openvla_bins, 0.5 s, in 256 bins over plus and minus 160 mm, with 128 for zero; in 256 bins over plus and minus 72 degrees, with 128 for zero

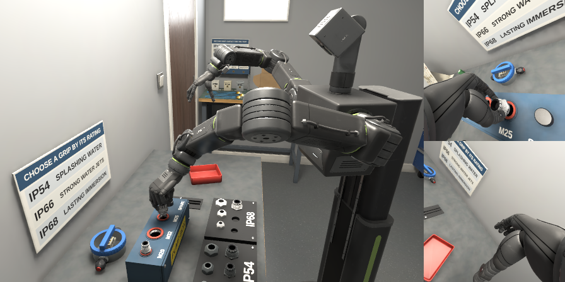R -43 -173 1156, -1 93 37, -99 3 -10, 81, tips 13 -10 103, 18 89 104, 3 90 105, -11 90 102, -24 88 86. L -145 188 807, -1 93 38, 83 -20 52, 11, tips 12 -22 104, 13 -54 105, 5 -38 53, -8 -35 48, -18 -34 43. Base. Camera 590, 1 -93 -38

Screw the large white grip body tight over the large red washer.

128 128 128 128 128 128 255 128 128 128 128 128 128 128 128 128 128 128 128 128 128 128 127 138 132 128 128 128 0 128 128 128 128 128 128 128 128 128 128 128 128 128 128 128 128 128 128
